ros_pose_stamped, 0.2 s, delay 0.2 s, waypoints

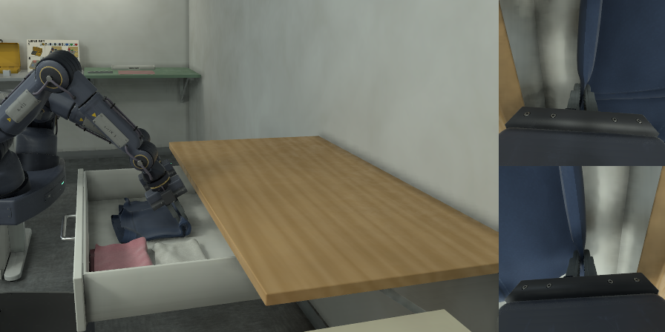R 615 -240 773, 45 12 -88, 85 23 47, 7. L 567 -68 771, 45 12 -88, -85 -23 -47, 7. Base. Camera 744 -1659 1354, 4 96 -28, 100 -4 3
right_pose: {position: {x: 0.6154, y: -0.2404, z: 0.7729}, orientation: {x: 0.588, y: 0.772, z: 0.192, w: 0.147}}
right_gripper: {position: 0.0073}
left_pose: {position: {x: 0.5673, y: -0.0677, z: 0.7714}, orientation: {x: -0.772, y: 0.589, z: -0.145, w: 0.192}}
left_gripper: {position: 0.0070}
base: {forward: 0.0000, left: 0.0000, turn_left: 0.000}

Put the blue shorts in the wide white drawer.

right_pose: {position: {x: 0.6167, y: -0.2397, z: 0.7735}, orientation: {x: 0.587, y: 0.770, z: 0.199, w: 0.154}}
right_gripper: {position: 0.0453}
left_pose: {position: {x: 0.5687, y: -0.0671, z: 0.7724}, orientation: {x: -0.770, y: 0.587, z: -0.152, w: 0.199}}
left_gripper: {position: 0.0450}
base: {forward: 0.0000, left: -0.0006, turn_left: 0.000}
